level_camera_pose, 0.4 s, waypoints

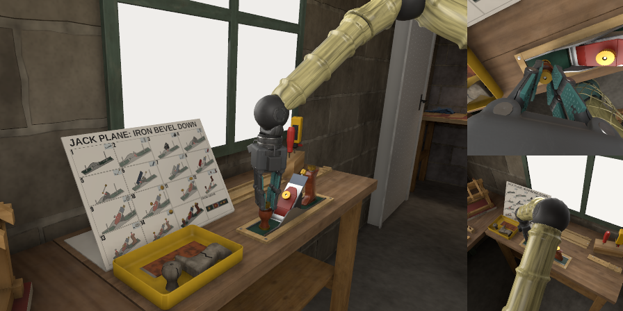R 96 340 838, -1 100 -1, 97 1 24, 19. Base. Camera 426, 1 26 97, 100 -3 0
R524585459499600499597501524019 B500500500

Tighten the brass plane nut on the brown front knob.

R524585459500600500575500434009
